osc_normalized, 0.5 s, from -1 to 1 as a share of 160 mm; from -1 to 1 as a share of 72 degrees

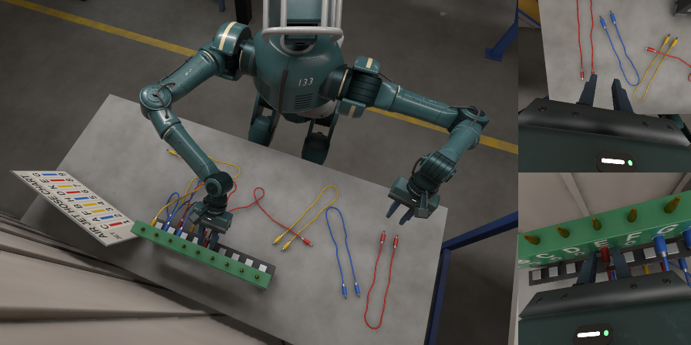R 627 -62 958, 67 -2 -74, -1 -100 2, 29. L 373 428 1039, 34 -5 -94, -18 -98 -1, 28. Base. Camera 742 190 1935, -36 -18 -91, -37 93 -3

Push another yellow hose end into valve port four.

[-0.366, -0.166, 0.171, 0.003, 0.005, -0.121, 0.48, 0.000, 0.000, 0.000, 0.000, 0.000, 0.000, 0.49, 0.000, 0.000, 0.000]
